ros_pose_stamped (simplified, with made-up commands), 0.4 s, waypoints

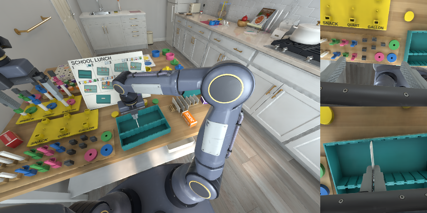R 404 -5 85, 6 0 -100, 9 -100 0, 2. L 401 274 297, 0 0 -100, 0 -100 0, 110. Base. Head -19 49. Camera 46 -24 543, 62 -21 -75, -32 -95 0
right_pose: {position: {x: 0.4043, y: -0.0051, z: 0.0848}, orientation: {x: 0.999, y: 0.043, z: 0.030, w: 0.000}}
right_gripper: {position: 0.0019}
left_pose: {position: {x: 0.4013, y: 0.2739, z: 0.2971}, orientation: {x: 1.000, y: 0.000, z: -0.001, w: 0.000}}
left_gripper: {position: 0.1100}
base: {forward: 0.0000, left: 0.0000, turn_left: 0.000}
head: {pan: -0.323, tilt: 0.850}

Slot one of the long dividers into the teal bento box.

right_pose: {position: {x: 0.4060, y: -0.0043, z: 0.0627}, orientation: {x: 0.999, y: 0.043, z: 0.001, w: -0.001}}
right_gripper: {position: 0.0020}
left_pose: {position: {x: 0.4012, y: 0.2739, z: 0.2971}, orientation: {x: 1.000, y: 0.000, z: -0.001, w: 0.000}}
base: {forward: 0.0006, left: -0.0004, turn_left: 0.000}
